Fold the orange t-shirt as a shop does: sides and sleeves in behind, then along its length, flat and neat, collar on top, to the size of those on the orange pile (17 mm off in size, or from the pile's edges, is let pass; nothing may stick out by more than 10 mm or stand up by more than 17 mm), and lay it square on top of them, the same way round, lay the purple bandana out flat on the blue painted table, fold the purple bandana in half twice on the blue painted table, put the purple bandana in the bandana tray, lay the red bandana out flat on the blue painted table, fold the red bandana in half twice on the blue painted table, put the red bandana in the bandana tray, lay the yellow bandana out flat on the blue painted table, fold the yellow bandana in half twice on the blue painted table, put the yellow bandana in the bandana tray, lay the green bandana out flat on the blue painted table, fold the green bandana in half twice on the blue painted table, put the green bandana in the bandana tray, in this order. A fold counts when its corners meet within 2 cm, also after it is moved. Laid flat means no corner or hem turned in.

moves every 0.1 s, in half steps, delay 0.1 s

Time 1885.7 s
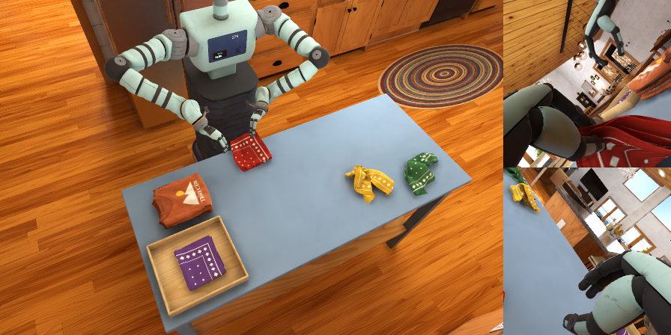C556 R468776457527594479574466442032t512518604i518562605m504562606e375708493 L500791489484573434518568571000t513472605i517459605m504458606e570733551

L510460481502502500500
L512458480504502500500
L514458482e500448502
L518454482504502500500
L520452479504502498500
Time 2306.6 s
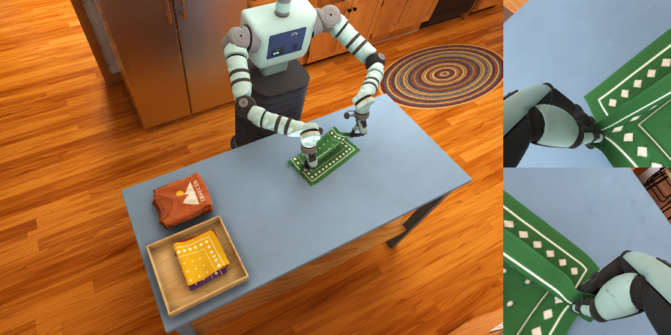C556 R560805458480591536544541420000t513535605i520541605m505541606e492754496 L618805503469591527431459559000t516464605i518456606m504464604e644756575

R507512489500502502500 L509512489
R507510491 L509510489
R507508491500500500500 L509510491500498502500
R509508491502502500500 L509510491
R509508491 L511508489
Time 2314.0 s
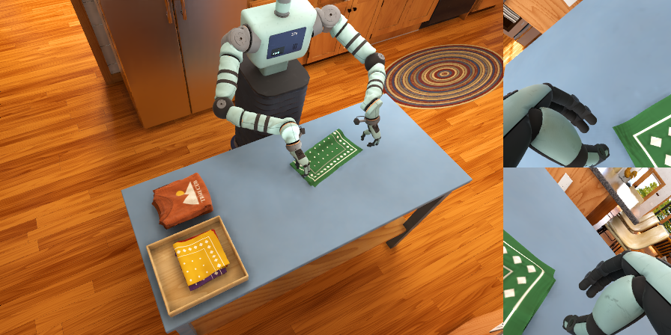C556 R552802449505599491553490416033t512516604i518562605m504563605e468758497 L633805493481597516425475562025t512479604i518441605m503442605e643756574

R477492511489496493500
R481492512491496495500 L500496502
R487494510494496497500
R493496505496498497500
R496496502
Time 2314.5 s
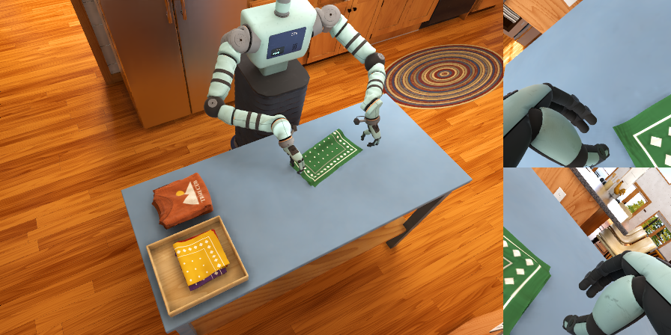C556 R548800451511598483555480419033t512516604i518562605m504563605e459760500 L633805493481597516425475562025t512479604i518441605m503442605e643756574

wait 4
R500496502
R502496502
hold
hold
hold
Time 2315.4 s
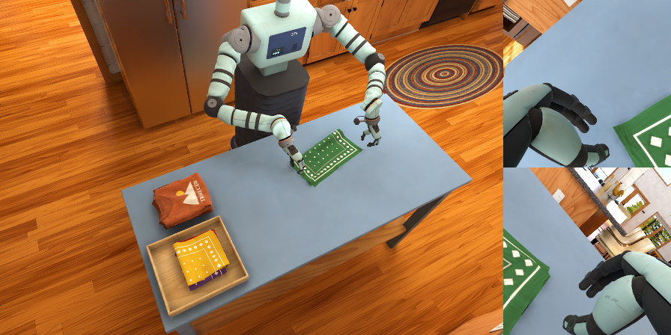C556 R548800451512598483555479419033t512516604i518562605m504563605e459760501 L633805493481597516425475562025t512479604i518441605m503442605e643756574

R500498504
R503500508498498498500
R508502515496496497500
R511504521496496497500
R513506523494496497500
R515508524493496495500
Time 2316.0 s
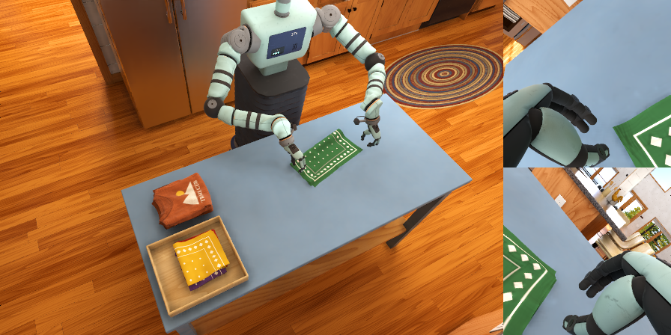C556 R550802454514597480556475421033t512516604i518562605m504563605e459762502 L633805493481597516425475562025t512479604i518441605m503442605e643756574

R517510526493496495500
R515510526493496495500
R515512526493496495500
R513512525493496495500
R510510519
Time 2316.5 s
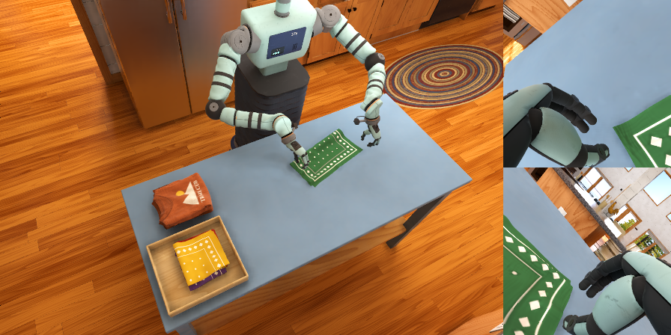C556 R555805460520595474558468425033t512516604i518562605m504563605e459769505 L633805493481597516425475562025t512479604i518441605m503442605e643756574

R508510513498498498500
R505510509
R503512508
R501512506
R501512506
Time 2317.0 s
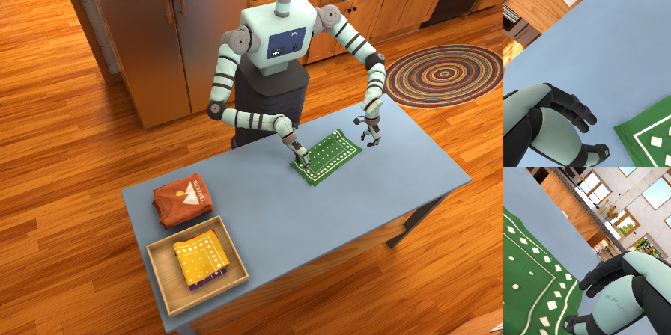C556 R557809463521594473558466426033t512516604i518562605m504563605e460772507 L633805493481597516425475562025t512479604i518441605m503442605e643756574

R501512506
R500510504
R500506504
R499504504
R497500504e500496498
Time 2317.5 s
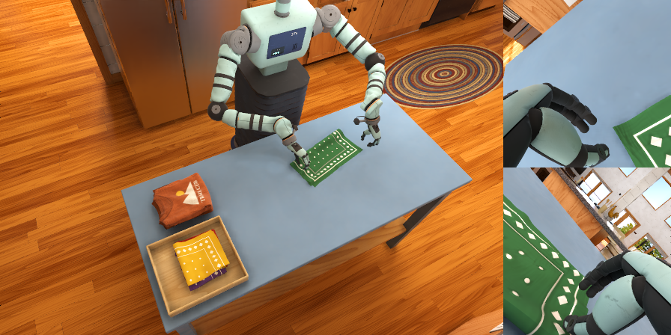C556 R557812464521594473559466426033t512516604i518562605m504563605e461774509 L633805493481597516425475562025t512479604i518441605m503442605e643756574

R497498506e500496496
R497496506
R495496507
R495496507
R493498509
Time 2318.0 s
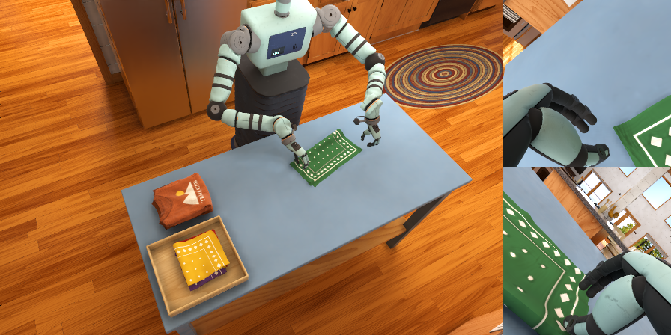C556 R556813465521594473559466426033t512516604i518562605m504563605e460774509 L633805493481597516425475562025t512479604i518441605m503442605e643756574

R493498509
R493496509
R495496509
R495496509
R493496509
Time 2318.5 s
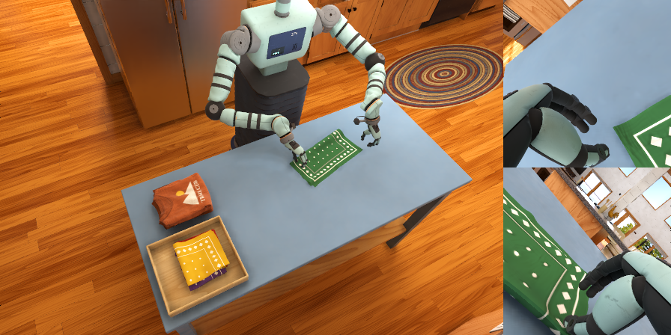C556 R555813467521594473558466426033t512516604i518562605m504563605e458775510 L633805493481597516425475562025t512479604i518441605m503442605e643756574

R493498507
R495498507
R497496506
R497496504
hold
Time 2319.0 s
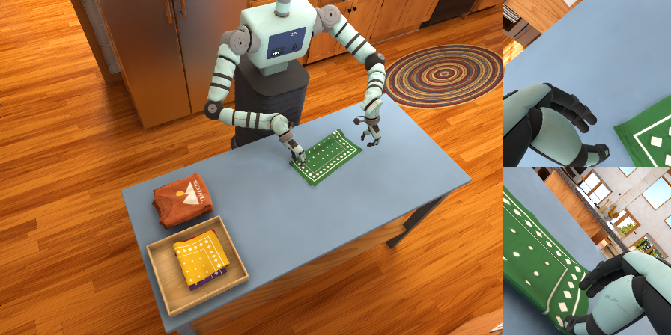C556 R553813468521594473559466426033t512516604i518562605m504563605e457775510 L633805493481597516425475562025t512479604i518441605m503442605e643756574

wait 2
R498492502
R500486502
R500484500
R500486498500502500500
R502490498
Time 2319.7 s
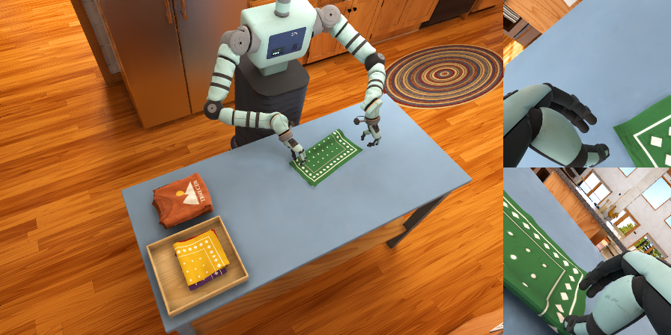C556 R553811468521594473558466426033t512516604i518562605m504563605e457774510 L633805493481597516425475562025t512479604i518441605m503442605e643756574

R506496497
R505500495
R505500493
R505500495
R504500498
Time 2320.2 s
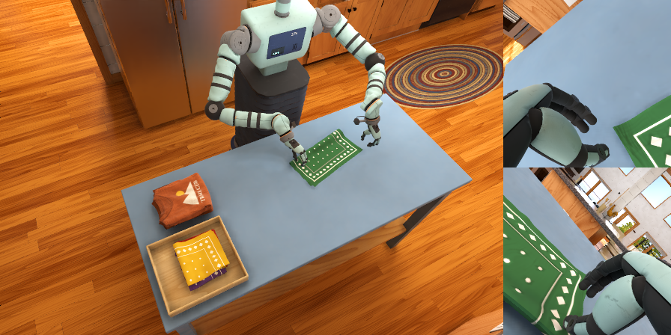C556 R555810466521594473558466426033t512516604i518562605m504563605e458774509 L633805493481597516425475562025t512479604i518441605m503442605e643756574

R502502500
R500504502
R500504502
R500506502
R498504502
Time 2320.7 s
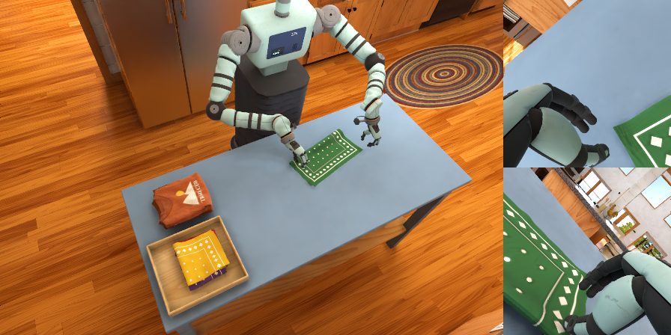C556 R555812466521594473558466426033t512516604i518562605m504563605e459775509 L633805493481597516425475562025t512479604i518441605m503442605e643756574

R498502502
R498500502
hold
R497496504
R495496507
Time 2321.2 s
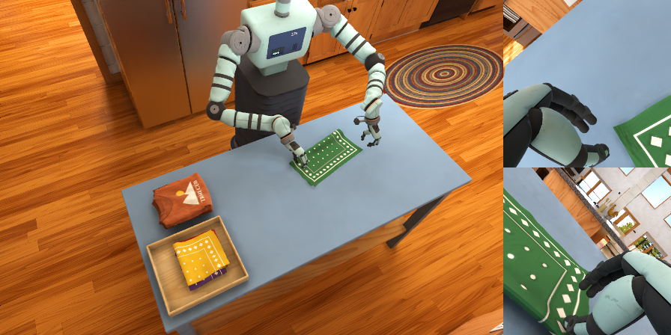C556 R555813466521594473558466426033t512516604i518562605m504563605e459775510 L633805493481597516425475562025t512479604i518441605m503442605e643756574

R495498509
R495498509
R493496509
R493496509
R495498509
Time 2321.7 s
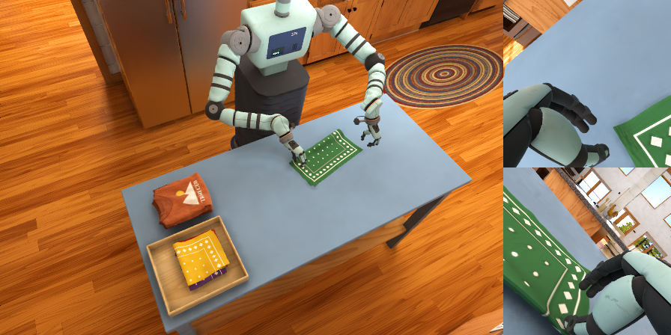C556 R554813468521594473558466426033t512516604i518562605m504563605e458776511 L633805493481597516425475562025t512479604i518441605m503442605e643756574

R495498509
R495496507
R495496507e496494497
hold
R497498504
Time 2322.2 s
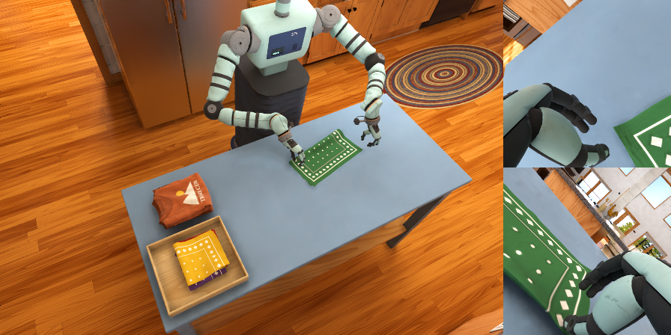C556 R553813469521594473558466426033t512516604i518562605m504563605e456776511 L633805493481597516425475562025t512479604i518441605m503442605e643756574

hold
hold
hold
R500490500
R500486500
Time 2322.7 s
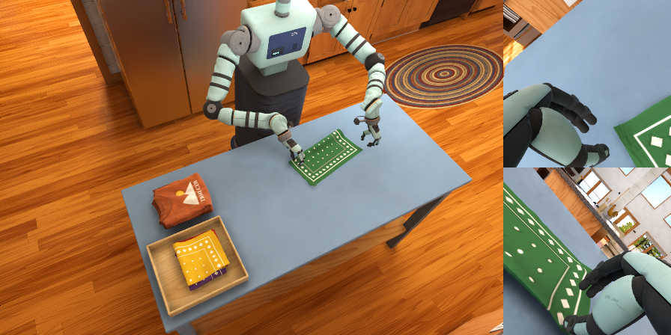C556 R552813470521594473558466426033t512516604i518562605m504563605e456776511 L633805493481597516425475562025t512479604i518441605m503442605e643756574

R500484500
R502486498500498500500
R503490496
R505494493
R507498491
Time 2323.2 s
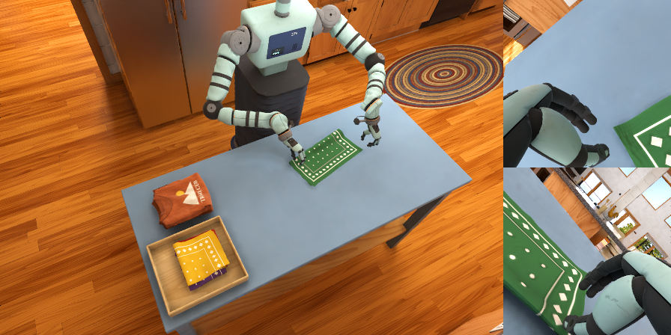C556 R553810468521594473559466426033t512516604i518562605m504563605e456774510 L633805493481597516425475562025t512479604i518441605m503442605e643756574

R509500491
R507498493
R505498495
R504500498
R500502500
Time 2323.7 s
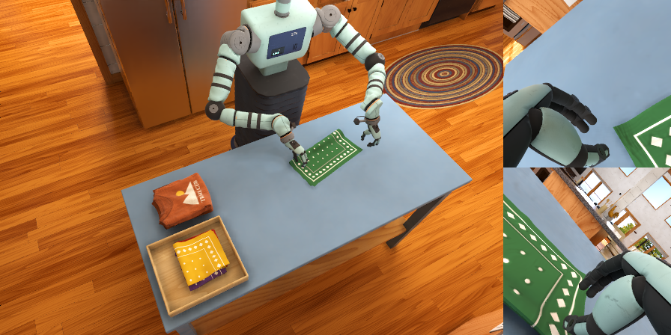C556 R555811466521594473559466426033t512516604i518562605m504563605e458774509 L633805493481597516425475562025t512479604i518441605m503442605e643756574

R498504502
R498504502
R500504502
R500504502
R500502502
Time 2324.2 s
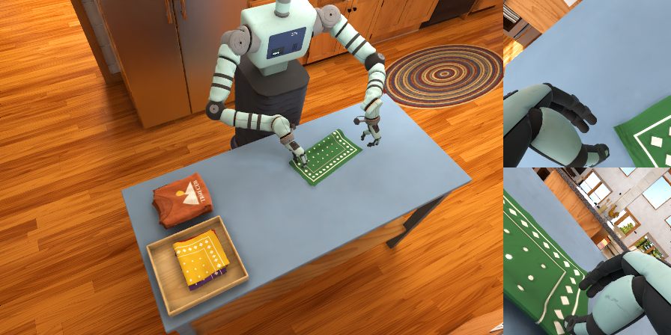C556 R555813466521594473559466426033t512516604i518562605m504563605e459775509 L633805493481597516425475562025t512479604i518441605m503442605e643756574

R498500502
hold
R498498502
R497498504
R497498506
R495496507
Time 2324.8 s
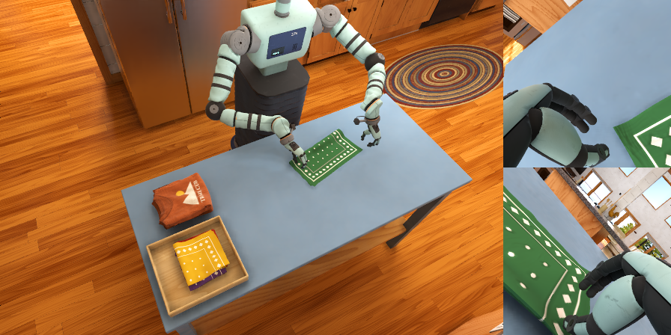C556 R555814466521594473559466426033t512516604i518562605m504563605e458775510 L633805493481597516425475562025t512479604i518441605m503442605e643756574

R495496507
R495498509
R495498509
R495496507
R497496504
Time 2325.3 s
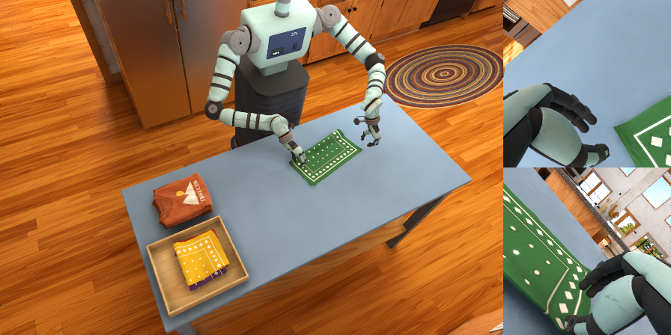C556 R554814468521594473558466426033t512516604i518562605m504563605e457776511 L633805493481597516425475562025t512479604i518441605m503442605e643756574

R497498504
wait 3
R498496502
hold
R499496504
R497498504
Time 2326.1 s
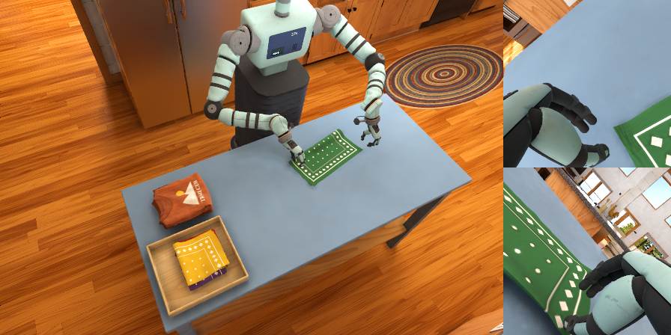C556 R553814468521594473559466426033t512516604i518562605m504563605e456776511 L633805493481597516425475562025t512479604i518441605m503442605e643756574

R497498504
R497496506
R497496506
R497498504
R495498505
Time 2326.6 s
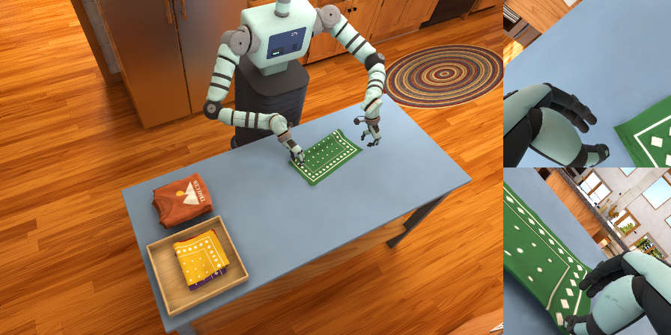C556 R552814469521594473559466426033t512516604i518562605m504563605e456776512 L633805493481597516425475562025t512479604i518441605m503442605e643756574

R495496507
R497496506
hold
R497496504
hold
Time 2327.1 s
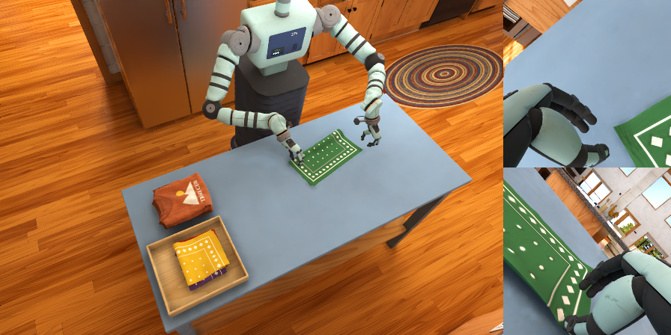C556 R551814470521594473558466426033t512516604i518562605m504563605e455776512 L633805493481597516425475562025t512479604i518441605m503442605e643756574

R499498504
R499498504
hold
R498496502498502498500
hold
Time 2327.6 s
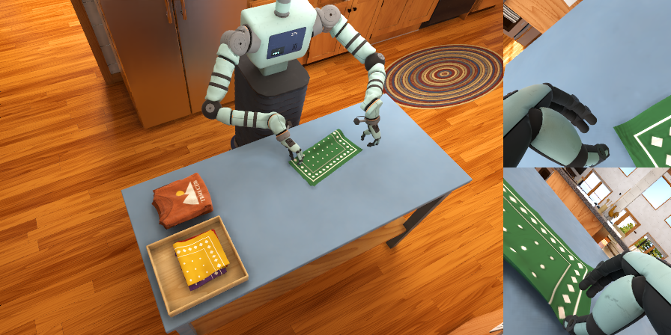C556 R551814471521594473559466426033t512516604i518562605m504563605e454776512 L633805493481597516425475562025t512479604i518441605m503442605e643756574

R500498502500500500500
hold
hold
R498490502e501490492
R498484502
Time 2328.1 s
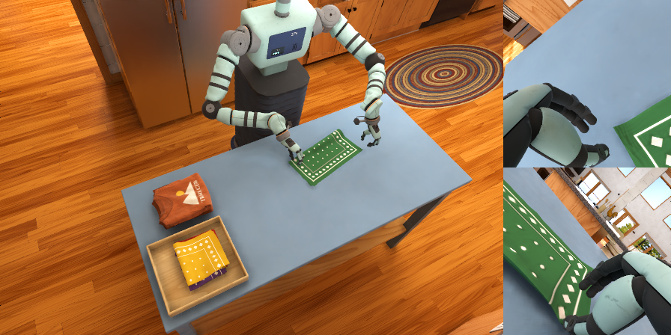C556 R551814471521594473558465426033t512516604i518562605m504563605e454777513 L633805493481597516425475562025t512479604i518441605m503442605e643756574

R500482500
R500480500500500502500t501497500i500503500m500503500
R502484498502502502500t501491500i500509500m500508500
R503490494502504504500t500486500i500514500m500514500
R505492489505508505500t500484500i500515500m500515500
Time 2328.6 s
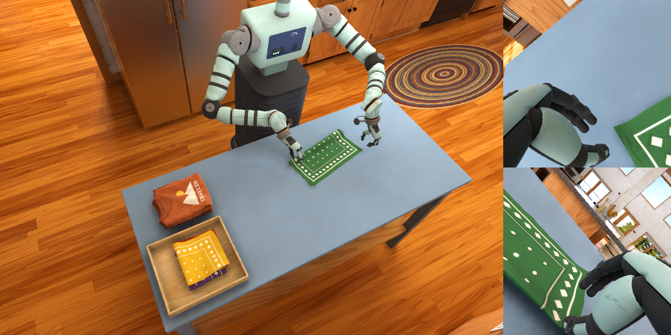C556 R551810470521594473558466426039t513514604i518565605m503565605e454774511 L633805493481597516425475562025t512479604i518441605m503442605e643756574

R508492485507512507500
R512492480507514507500
R513492476509514509500i500502500
R515494474509516511500
R515494474509516511500
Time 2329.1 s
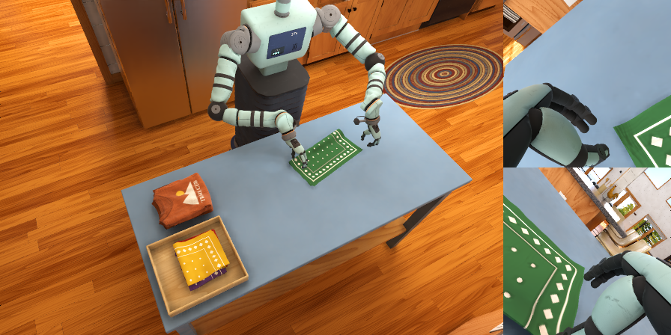C556 R553809465511597478551476418069t513498604i518580605m503580605e462774508 L633805493481597516425475562025t512479604i518441605m503442605e643756574

R515494474509516509500
R513494476507516509500
R511494478507514509500
R510494481507512507500
R508498483507510505500
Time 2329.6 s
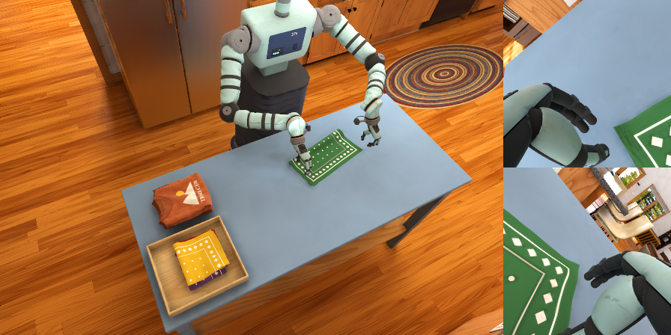C556 R557808458499599486540488409070t513498604i518581605m503580605e475772504 L633805493481597516425475562025t512479604i518441605m503442605e643756574

R508502485507508505500
R508504485507506505500
R506508485507506505500
R506508485505506505500
R506510487505506505500
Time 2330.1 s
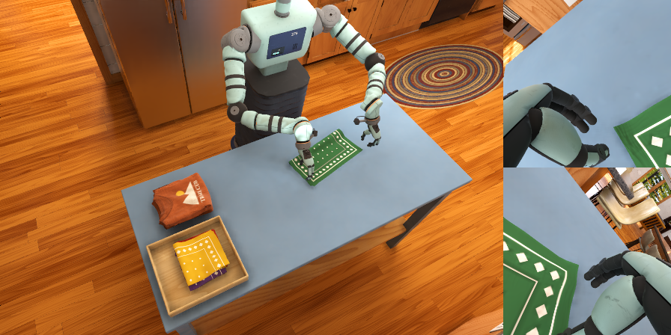C556 R559810453493600494533496406070t513498604i518581605m503580605e484770503 L633805493481597516425475562025t512479604i518441605m503442605e643756574

R507510489504506503500
R503508492504504501500
R501506496502502502500
R501502496e511490495
R500498498500502500500
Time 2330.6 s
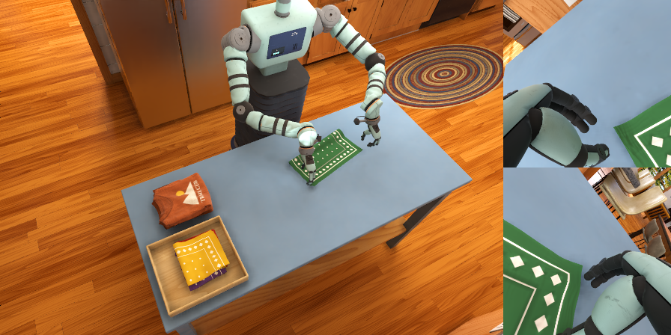C556 R561814450489599498529502404070t513498604i518581605m503580605e489769503 L633805493481597516425475562025t512479604i518441605m503442605e643756574

hold
R498496502500500500500
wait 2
R498498502
hold
R499500504
R499502504
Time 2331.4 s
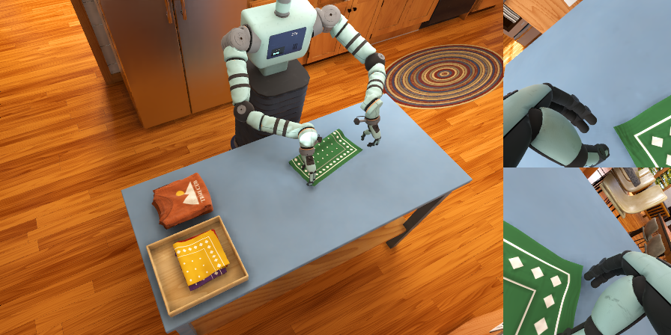C556 R561814450489599499529502404070t513498604i518581605m503580605e490768502 L633805493481597516425475562025t512479604i518441605m503442605e643756574

R499502504
hold
R498500502
R498502502
R499500504
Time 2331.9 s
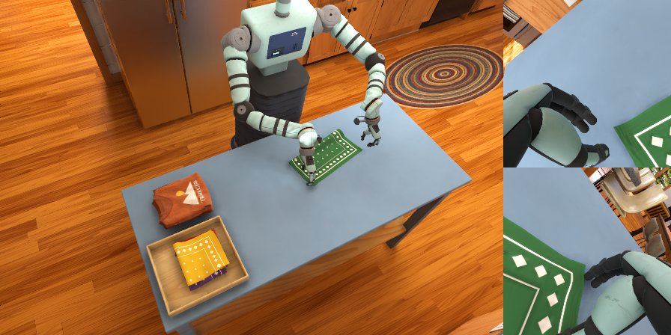C556 R561815450489599499529502404070t513498604i518581605m503580605e490769503 L633805493481597516425475562025t512479604i518441605m503442605e643756574

R499498504
hold
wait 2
R498498502
hold
R498500502
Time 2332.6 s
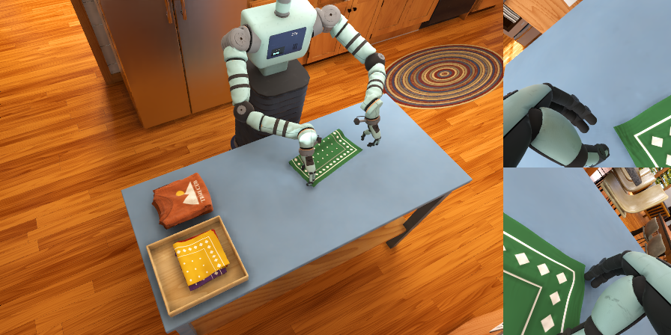C556 R561816451489599499529502404070t513498604i518581605m503580605e490769503 L633805493481597516425475562025t512479604i518441605m503442605e643756574

hold
R498500502
hold
R498500500
R498500500
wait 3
R498502502
hold
R498500502
hold
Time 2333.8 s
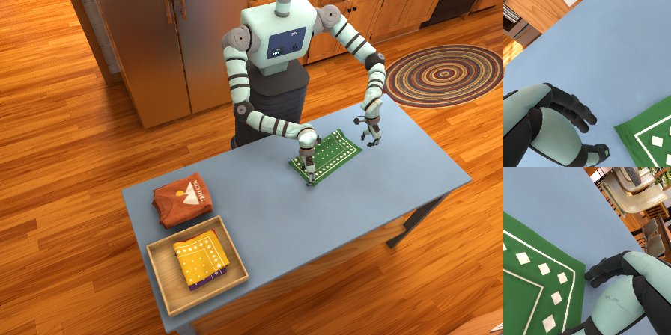C556 R561816450490599498529501404070t513498604i517581605m503580605e490769503 L633805493481597516425475562025t512479604i518441605m503442605e643756574

R498500500
Ri501499500
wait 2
R498496502
R498492502
R498490502
R498490502
R496492500
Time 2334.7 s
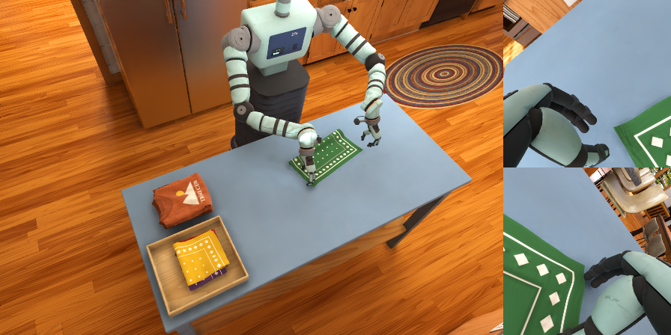C556 R561815450489599499529502404070t513498604i518580605m503580605e490769503 L633805493481597516425475562025t512479604i518441605m503442605e643756574

R494494501i499500500
hold
R496498500
hold
hold
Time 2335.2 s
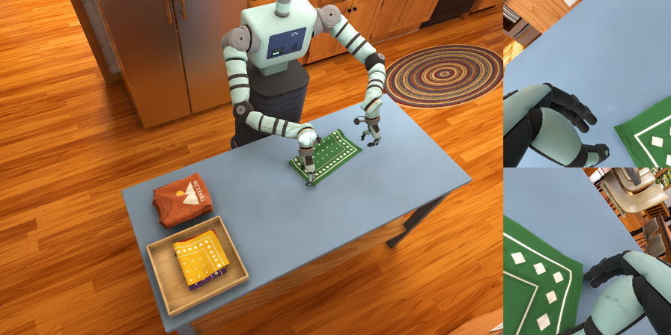C556 R560815450489599499529502404070t513498604i517580605m503580605e489769503 L633805493481597516425475562025t512479604i518441605m503442605e643756574

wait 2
R498500502
R498504502
R498506502
R498506500
R498504502
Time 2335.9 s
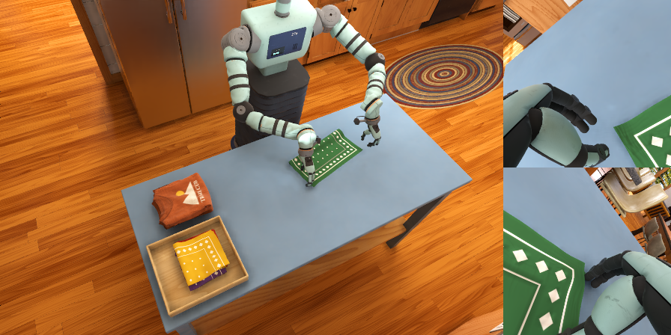C556 R560816450489599498529502404070t513498604i517580605m503580605e489769503 L633805493481597516425475562025t512479604i518441605m503442605e643756574

Ri501501500
R498504500
hold
R498502500
hold
R498500500
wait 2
R498500502i501501500
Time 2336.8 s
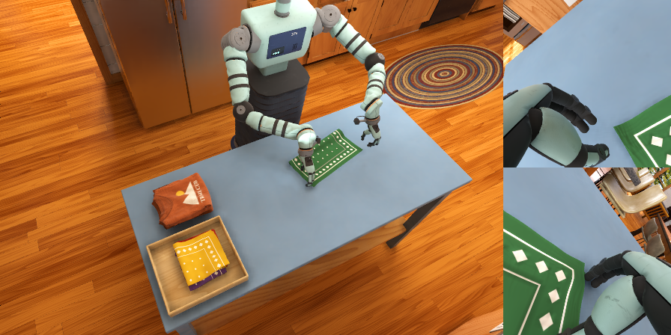C556 R560816450489599498529501404070t513498604i517580605m503580605e489769503 L633805493481597516425475562025t512479604i518441605m503442605e643756574

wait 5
Ri502501501
hold
Ri502501500
hold
hold
Rt500498501i500503500m500502500
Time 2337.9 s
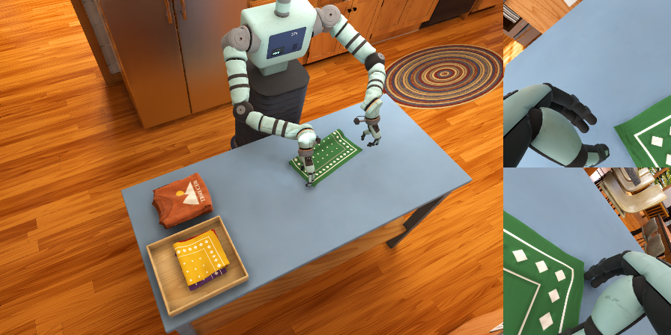C556 R560816450489599498528501404070t513498604i519581606m503580605e489769503 L633805493481597516425475562025t512479604i518441605m503442605e643756574

R498500502502498500500
R496502502t500499500
R496502502500498500500
R497500504500496500500t500498500i500502500m500502500
Rm500503500
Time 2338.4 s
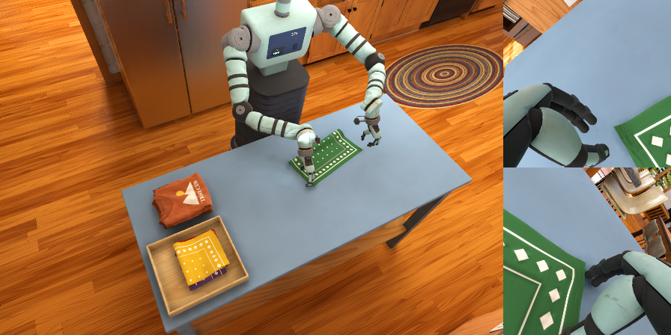C556 R560816450490599498530501405075t513496604i518584606m503582605e488770503 L633805493481597516425475562025t512479604i518441605m503442605e643756574

R496502502i500501499m500502500
R497502504500498500500
R497500504500496500500t500498499i500502499m500503500
R497500504t500497499
R496502502500498500500i500501500
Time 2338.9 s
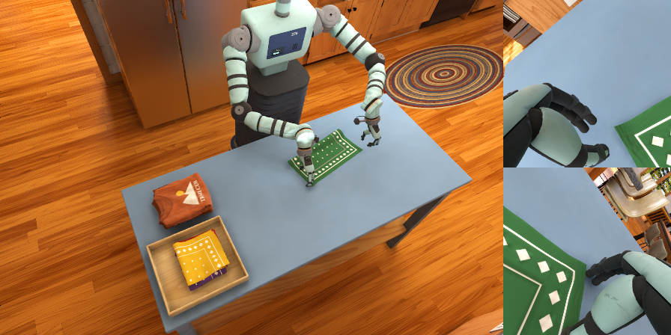C556 R560817451490599497532501405079t513494604i518587605m503585605e487770503 L633805493481597516425475562025t512479604i518441605m503442605e643756574

R496502502500496500500i500499501
R495500505t500497499i500500501m500503500
Rm500503500
R496502502500498500500i499499500
R496502502500496500500m500502500
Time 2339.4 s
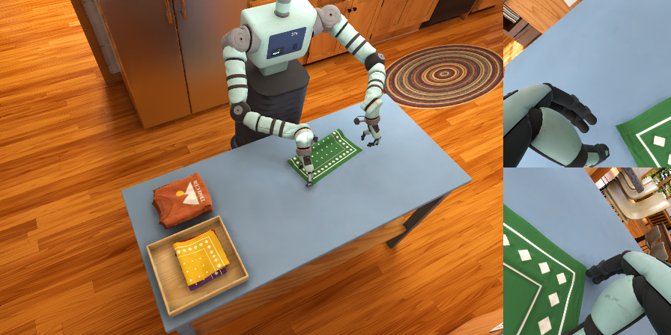C556 R559817451490599497534500406081t512490603i518587605m503587605e486770503 L633805493481597516425475562025t512479604i518441605m503442605e643756574

R496502502t500501500
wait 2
Rt500502501
Ri501502499m501500500
Rt501502500
Rt501503500
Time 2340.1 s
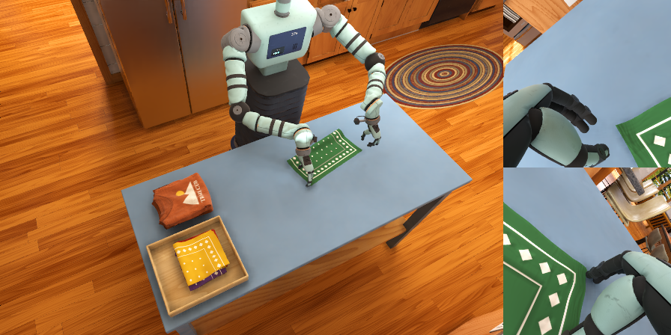C556 R559817451490599496536500407081t513491603i517585605m504588605e485770503 L633805493481597516425475562025t512479604i518441605m503442605e643756574

Ri501503499m500499500
Rt500503500
R498498500500500500500t500504501
hold
R498498502
R498494502502500502500i500503498
R498490502
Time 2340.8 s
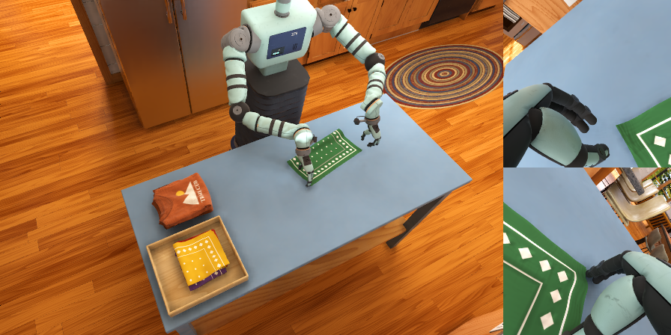C556 R559817451490599496536500407080t513494604i518586605m504588605e485770503 L633805493481597516425475562025t512479604i518441605m503442605e643756574

R498484502t500499500i500502499
R496482502i500501499m500499500
R497480504498498498500t499508501i500496500m500494500
R497476508498496496500t499513500i500491500m500488500
R496472513498494496500i500492499m500488500
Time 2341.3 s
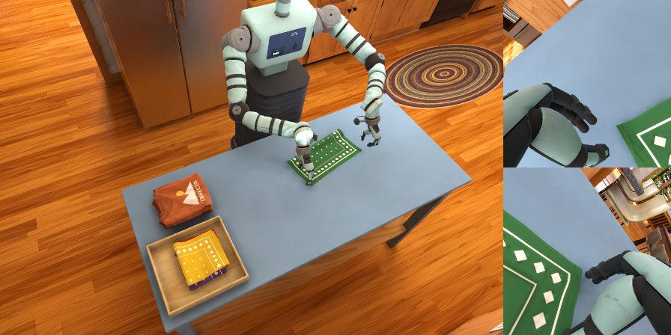C556 R559813451490599496536500407077t513496604i518583606m504586605e484769502 L633805493481597516425475562025t512479604i518441605m503442605e643756574

R494470519495490495500t500504500m500488500
R495470523495488493500t500503500i500494499m500495500
R493470521495490493500t500501500i500496500m500496500
R494474519497490492500t500505500i500499500m500501500
R496482515497492494500t501510500i500497500m500499500
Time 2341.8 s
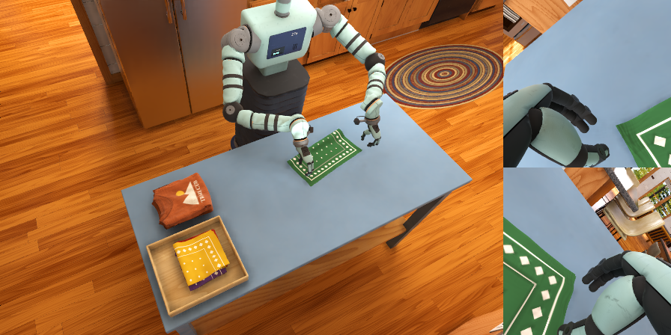C556 R558806456496600492544494410052t513507605i518572605m504572605e477769502 L633805493481597516425475562025t512479604i518441605m503442605e643756574

R497490508t500502500i500498500
Rt500498500i500498500m500498500
R498496502
hold
Rt500500499 Lt500501500i500499500m500499500
